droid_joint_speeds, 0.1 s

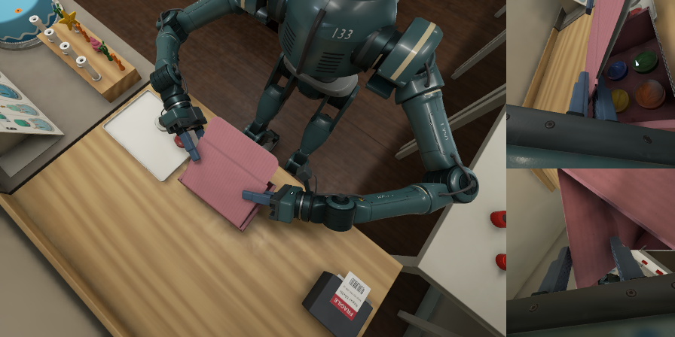R joints 47 47 -44 110 -90 42 -76, 514 -69 134, 41 85 -33, -65 3 -76, 50. L joints 68 54 -66 102 -59 38 -99, 529 95 146, 32 -88 -35, -66 6 -75, 7. Torso joints 334. Base. Camera 626 155 698, -27 -16 -95, -59 81 3

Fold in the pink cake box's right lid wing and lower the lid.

[-0.41, 0.30, 0.27, 0.04, 0.47, -0.21, -0.80, 0.54, -0.26, 0.06, 0.14, 0.12, 0.01, -0.19, -0.47, 0.96, 0.000, 0.000, 0.000, 0.00]
